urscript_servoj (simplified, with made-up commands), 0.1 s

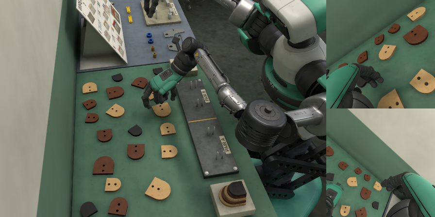R joints 134 40 -59 98 -94 115 -125, 474 -148 1189, 0 0 -100, 100 0 0, 96, tips 15 -12 123, 21 106 124, 4 106 125, -13 107 122, -28 104 102. L joints 117 14 -90 101 63 -92 92, 528 -70 905, 2 0 -100, -100 -9 -2, 74, tips 15 -3 125, 24 -92 126, 6 -91 125, -10 -40 66, -22 -39 60. Torso joints 130. Camera 711 658 1624, -18 -68 -71, -96 27 -1
right: servoj([2.3345, 0.6998, -1.0344, 1.7090, -1.6475, 2.0096, -2.1841])
right: rq_move(0)
right: set_thumb([0.015, -0.012, 0.123])
right: set_index([0.021, 0.106, 0.124])
right: set_middle([0.004, 0.106, 0.125])
right: set_ring([-0.013, 0.107, 0.122])
right: set_little([-0.028, 0.104, 0.102])
left: servoj([2.0476, 0.2386, -1.5652, 1.7650, 1.0964, -1.6122, 1.5989])
left: rq_move(58)
left: set_thumb([0.015, -0.003, 0.125])
left: set_index([0.024, -0.092, 0.126])
left: set_middle([0.006, -0.091, 0.125])
left: set_ring([-0.010, -0.040, 0.066])
left: set_little([-0.022, -0.039, 0.060])
set_torso([0.130])

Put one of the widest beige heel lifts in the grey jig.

right: servoj([2.3376, 0.6987, -1.0332, 1.7079, -1.6469, 2.0121, -2.1841])
left: servoj([2.0338, 0.2462, -1.5882, 1.7884, 1.0803, -1.6008, 1.6238])
left: rq_move(57)
left: set_thumb([0.015, -0.002, 0.125])
left: set_little([-0.021, -0.039, 0.060])
